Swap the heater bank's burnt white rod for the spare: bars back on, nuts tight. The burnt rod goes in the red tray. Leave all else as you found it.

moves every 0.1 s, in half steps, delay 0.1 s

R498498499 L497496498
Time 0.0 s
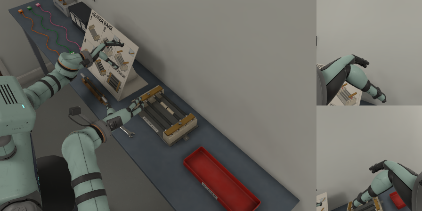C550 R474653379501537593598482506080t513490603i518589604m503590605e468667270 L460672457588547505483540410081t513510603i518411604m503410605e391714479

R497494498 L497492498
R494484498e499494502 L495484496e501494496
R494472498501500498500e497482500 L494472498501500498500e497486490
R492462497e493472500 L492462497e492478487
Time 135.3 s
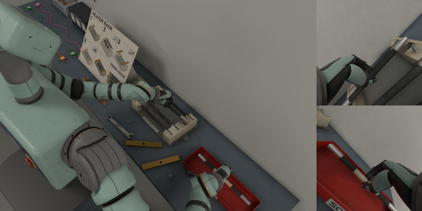C550 R560739359520597516575474561008t513529604i517549605m504550605e507679272 L509735446511599509423514438007t513470604i517450605m503451605e412699438

hold
hold
R497510500 L497498500500502500500
R497522500 L497502500500506500500
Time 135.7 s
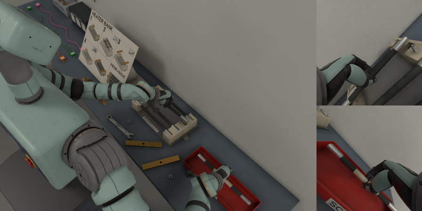C550 R560740359520597516575474561008t513529604i517549605m503550605e507679272 L509735446511599509423514438007t513470604i517450605m503451605e412699438

R497524500 L497502500500506500500
R496522501 L499502499499506499500
R497522500 L499502499499506499500
R497520500 L497500500500506500500
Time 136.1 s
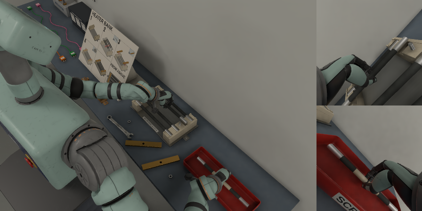C550 R560747359520597516575474561008t513529604i517549605m503550605e505684274 L509737446512599508420514442007t513470604i517450605m503451605e411699439

R497510500
hold
hold
L499502501
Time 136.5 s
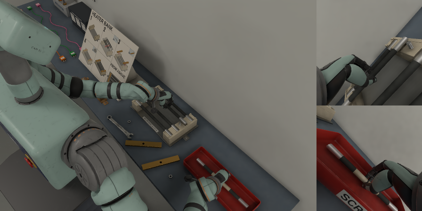C550 R560748359520597516575474561008t512529604i517550605m503550605e504685275 L509737446511599508419514443007t513470604i517450605m503451605e411699440

L499508501
L499510501
L497510500
L497510500
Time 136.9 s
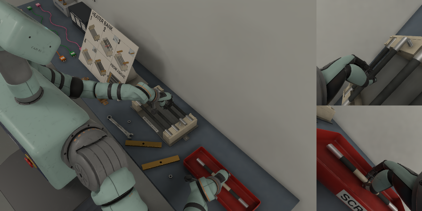C550 R560748359520597516575474561008t512529604i517550605m503550605e504685275 L509740446511599508419514443007t513470604i517450605m503451605e411699440

L497510500
Lt499483493
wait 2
Rt501508498i500493498m500498499 L497498500t500491497i500506498m500503499
Rt499500500i500499500m500499500 Lt501500500i500501500m500501500
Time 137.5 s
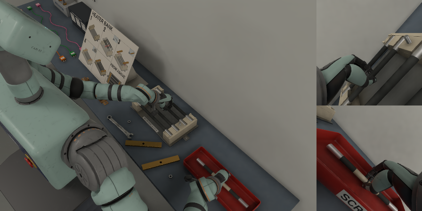C550 R560748359520597516575474561008t512529604i517550606m503550605e504685275 L509742446511599508419514443008t513471604i517450605m503451605e411699439

Rt500499500i500501500m500501500 Lt500501500i500499500m500499500
Rt500498500i500501500m500501500 Lt500501500i500498500m500498500
Rt500497500i500502499m500502499 Lt500502500i500498500m500498500
Rt500496500i500502499m500502499 Lt500502500i500497500m500497500
